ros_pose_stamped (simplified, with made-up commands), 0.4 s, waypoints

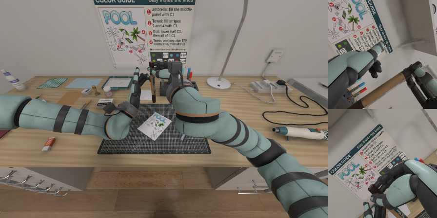R 595 30 294, 57 82 -1, 82 -57 0, 10, tips 12 26 104, 20 48 105, 5 49 105. L 611 34 244, 19 -88 44, -96 -26 -11, 0, tips 54 -80 67, 19 -57 83, 4 -59 87. Base. Head 0 23. Camera 276 0 430, 72 0 -69, 0 -100 0
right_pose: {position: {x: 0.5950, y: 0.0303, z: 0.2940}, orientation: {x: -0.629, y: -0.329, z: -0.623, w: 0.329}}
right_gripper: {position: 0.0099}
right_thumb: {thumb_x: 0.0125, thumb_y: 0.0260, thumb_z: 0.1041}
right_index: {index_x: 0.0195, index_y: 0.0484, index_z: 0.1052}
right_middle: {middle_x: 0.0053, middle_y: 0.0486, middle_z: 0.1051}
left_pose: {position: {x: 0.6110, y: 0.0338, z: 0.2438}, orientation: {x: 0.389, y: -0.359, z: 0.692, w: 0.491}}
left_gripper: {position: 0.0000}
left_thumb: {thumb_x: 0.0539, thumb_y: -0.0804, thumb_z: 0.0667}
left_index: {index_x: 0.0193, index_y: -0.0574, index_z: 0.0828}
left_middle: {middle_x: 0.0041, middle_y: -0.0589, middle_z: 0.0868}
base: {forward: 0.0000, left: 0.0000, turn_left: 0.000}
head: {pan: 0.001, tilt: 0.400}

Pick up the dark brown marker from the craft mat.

right_pose: {position: {x: 0.5941, y: 0.0332, z: 0.2939}, orientation: {x: -0.629, y: -0.329, z: -0.623, w: 0.330}}
right_gripper: {position: 0.0000}
right_thumb: {thumb_x: 0.0137, thumb_y: 0.0405, thumb_z: 0.0993}
right_index: {index_x: 0.0184, index_y: 0.0418, index_z: 0.1028}
right_middle: {middle_x: 0.0047, middle_y: 0.0410, middle_z: 0.1015}
left_pose: {position: {x: 0.6107, y: 0.0339, z: 0.2438}, orientation: {x: 0.389, y: -0.359, z: 0.692, w: 0.491}}
left_thumb: {thumb_x: 0.0537, thumb_y: -0.0805, thumb_z: 0.0668}
left_index: {index_x: 0.0193, index_y: -0.0573, index_z: 0.0827}
left_middle: {middle_x: 0.0041, middle_y: -0.0588, middle_z: 0.0867}
base: {forward: -0.0001, left: 0.0000, turn_left: 0.000}
